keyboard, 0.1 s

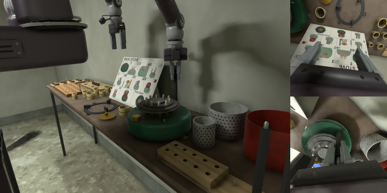R 124 152 794, 0 100 0, 100 0 -9, 15. L -147 14 1044, 1 100 0, -60 0 80, 94. Base. Camera 352, -2 28 96, 100 6 0

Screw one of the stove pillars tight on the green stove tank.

R> z15
